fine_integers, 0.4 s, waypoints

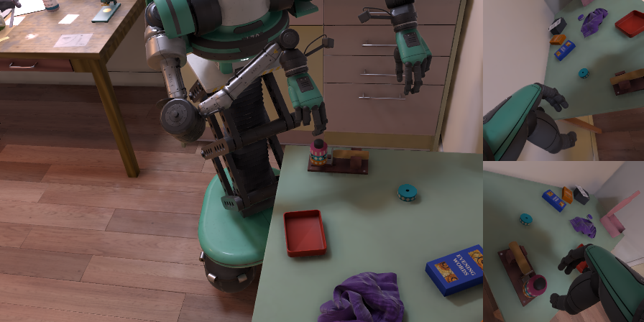R 412 26 147, 1 0 -100, 100 -8 1, 43, tips 15 17 125, 24 74 126, 6 75 125, -10 40 67, -21 39 60. L 427 296 181, 1 1 -100, -97 23 0, 45, tips 15 -18 124, 23 -77 126, 6 -79 125, -10 -41 65, -21 -39 59. Base. Camera 1336 -498 993, -70 24 -67, 41 91 -10
41208,2648,14703,23081,21240,79,4262,1526,1729,12458,2379,7441,12560,595,7542,12539,-1028,3967,6663,-2135,3913,6021,42750,29578,18144,-19452,24513,59,4489,1538,-1844,12429,2325,-7748,12564,603,-7919,12485,-1009,-4058,6530,-2120,-3927,5899,0,0,0

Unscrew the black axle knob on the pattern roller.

40819,3912,12609,23133,21268,136,4036,1526,1829,12458,2356,7434,12538,595,7442,12539,-1028,4067,6563,-2135,3913,5921,42621,29916,17971,-19448,24531,68,5354,1540,-1209,12449,2376,-8061,12556,604,-8124,12534,-938,-4059,6633,-2070,-3927,5998,2,4,2
